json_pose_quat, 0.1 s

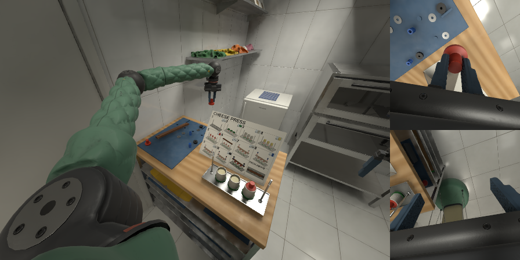R 670 -213 1200, 0 0 -100, 0 -100 0, 110. L 876 573 1182, 0 0 -100, 72 -69 0, 21. Base. Head 42 34. Camera 131 62 1541, 61 55 -57, 67 -74 -1
{"right": {"position": [0.670, -0.213, 1.200], "rotation": [0.000, 1.000, 0.000, -0.001], "gripper": 0.110}, "left": {"position": [0.876, 0.573, 1.182], "rotation": [0.001, -0.920, -0.393, -0.001], "gripper": 0.021}, "base": [0.000, 0.000, 0.000], "head": [0.733, 0.597]}

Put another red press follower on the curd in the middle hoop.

{"left": {"position": [0.855, 0.529, 1.207], "rotation": [0.001, -0.920, -0.392, 0.001], "gripper": 0.017}}
